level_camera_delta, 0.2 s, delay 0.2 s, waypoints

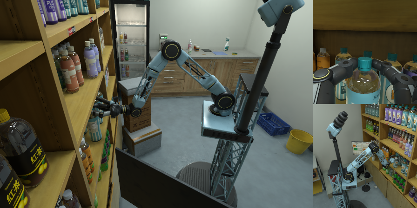R -380 607 905, -91 -21 -36, -37 -1 93, 23, tips 0 -25 175, 30 116 164, 0 22 177, -30 116 164. Base. Camera 1832, 2 52 85, 100 -3 0

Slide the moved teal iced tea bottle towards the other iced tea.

R500491500500500500486t500524490i500487509m500463482r500488508 B500500500
